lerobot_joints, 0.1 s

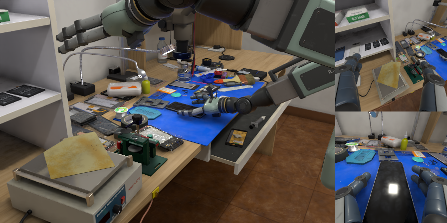R joints -2 54 63 13 21 72, 678 -162 26, 97 -4 -26, 0 -99 13, 90, tips 0 -55 145, 12 53 147, -12 53 147. L joints 43 109 33 50 -75 23, 566 407 397, 84 -23 -50, -35 -92 -16, 126, tips 0 75 145, 12 -74 147, -12 -74 147. Torso joints 611. Camera 129 860 536, 48 -77 -42, -85 -53 0
{"right_j1.pos": -2.5, "right_j2.pos": 54.3, "right_j3.pos": 62.8, "right_j4.pos": 12.6, "right_j5.pos": 21.2, "right_j6.pos": 71.9, "right_grip.pos": 72, "right_thumb_x.pos": 0.0, "right_thumb_y.pos": -54.6, "right_thumb_z.pos": 145.4, "right_index_x.pos": 11.5, "right_index_y.pos": 52.8, "right_index_z.pos": 147.0, "right_middle_x.pos": -11.5, "right_middle_y.pos": 52.8, "right_middle_z.pos": 147.0, "left_j1.pos": 43.3, "left_j2.pos": 109.1, "left_j3.pos": 32.8, "left_j4.pos": 50.3, "left_j5.pos": -74.9, "left_j6.pos": 22.6, "left_grip.pos": 100, "left_thumb_x.pos": 0.0, "left_thumb_y.pos": 75.2, "left_thumb_z.pos": 145.4, "left_index_x.pos": 11.5, "left_index_y.pos": -74.1, "left_index_z.pos": 146.5, "left_middle_x.pos": -11.5, "left_middle_y.pos": -74.1, "left_middle_z.pos": 146.5, "t1.pos": 611.0}

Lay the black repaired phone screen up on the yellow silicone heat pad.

{"right_j1.pos": -2.5, "right_j2.pos": 53.4, "right_j3.pos": 68.5, "right_j4.pos": 12.1, "right_j5.pos": 22.1, "right_j6.pos": 72.4, "right_grip.pos": 72, "right_thumb_x.pos": 0.0, "right_thumb_y.pos": -54.7, "right_thumb_z.pos": 145.4, "right_index_x.pos": 11.5, "right_index_y.pos": 53.0, "right_index_z.pos": 147.1, "right_middle_x.pos": -11.5, "right_middle_y.pos": 53.0, "right_middle_z.pos": 147.1, "left_j1.pos": 43.3, "left_j2.pos": 109.1, "left_j3.pos": 32.9, "left_j4.pos": 50.3, "left_j5.pos": -74.8, "left_j6.pos": 22.6, "left_grip.pos": 100, "left_thumb_x.pos": 0.0, "left_thumb_y.pos": 75.2, "left_thumb_z.pos": 145.4, "left_index_x.pos": 11.5, "left_index_y.pos": -74.1, "left_index_z.pos": 146.5, "left_middle_x.pos": -11.5, "left_middle_y.pos": -74.1, "left_middle_z.pos": 146.5, "t1.pos": 611.0}
